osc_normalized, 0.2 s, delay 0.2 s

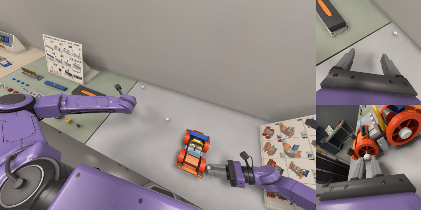R 297 -179 899, -8 92 -38, 90 -10 -43, 19. L 511 346 958, 56 44 -70, 61 -79 0, 78. Base. Camera 123 22 1521, 59 19 -79, 30 -95 0

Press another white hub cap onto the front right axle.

[0.000, 0.000, 0.000, 0.000, 0.000, 0.000, 1.00, 0.000, 0.000, 0.000, 0.000, 0.000, 0.000, -0.65, 0.000, 0.000, 0.000]
